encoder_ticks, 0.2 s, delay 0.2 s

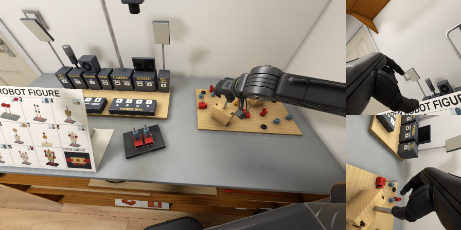R joints 103 78 -101 133 51 -64 18, 481 -295 1001, 32 -44 -84, 81 59 0, 15, tips 13 20 104, 13 59 105, 5 37 62, -8 33 55, -18 33 50. L joints 141 111 -117 137 47 -38 55, 460 361 1176, 78 -19 -60, -62 -13 -77, 36, tips 13 -6 104, 13 -73 105, 5 -37 62, -8 -34 55, -18 -33 50. Torso joints 684. Base. Head -12 48. Camera 129 -17 1353, 65 -14 -74, -21 -98 0
3215,2940,901,3565,2623,1321,2250,15,13,20,104,13,59,105,5,37,62,-8,33,55,-18,33,50,3652,3306,722,3609,2579,1611,2671,36,13,-6,104,13,-73,105,5,-37,62,-8,-34,55,-18,-33,50,684,0,0,2048,1907,2594

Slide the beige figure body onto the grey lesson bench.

3223,2943,911,3548,2677,1332,2230,15,13,20,104,13,59,105,5,37,63,-8,33,55,-18,33,49,3652,3306,722,3609,2579,1611,2671,37,13,-6,104,13,-72,105,5,-37,63,-8,-34,54,-18,-33,50,684,0,0,2048,1907,2594
